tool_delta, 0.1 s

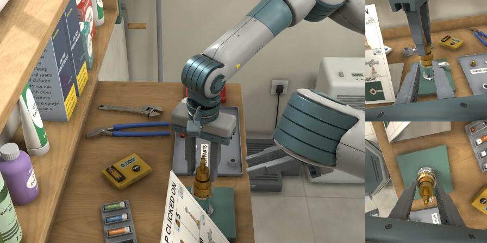R 37 788 799, 0 100 0, -92 0 40, 42. L 149 765 794, -91 42 4, 4 0 100, 26. Base. Camera 1775, -1 62 78, 100 1 0

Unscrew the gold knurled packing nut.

R500500500500500500460 L500500500 B500500500
